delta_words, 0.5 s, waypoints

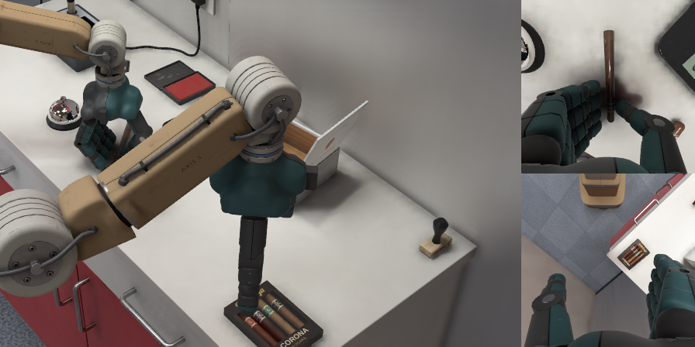R 30 889 847, 0 100 0, 6 0 100, 156, tips 0 -96 181, 43 93 184, 14 93 184, -14 93 184, -43 93 184. L -255 1213 1435, 0 100 0, 99 0 -13, 26, tips 0 27 180, 43 -25 183, 14 -25 183, -14 -25 183, -43 -25 183. Camera 1239, 3 66 75, 100 -5 0

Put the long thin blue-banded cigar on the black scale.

R right 0 tipaway 0 L left 1 down 1 tipright 1 close 6t500496500i500504500m500504500r500504500l500504500
